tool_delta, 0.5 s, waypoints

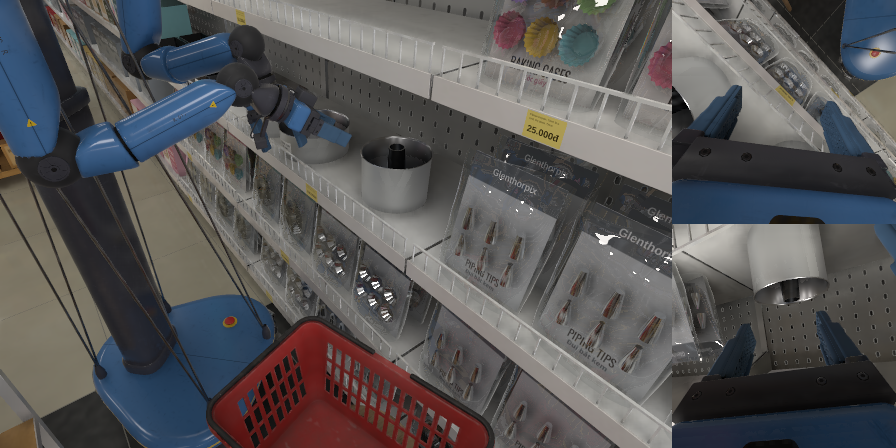R -11 381 841, 76 56 32, -39 0 92, 73. L -135 446 924, 26 95 -15, -87 30 39, 94. Camera 1390, -2 59 80, 100 3 0

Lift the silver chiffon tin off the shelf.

R528500519 L499510533500500500500
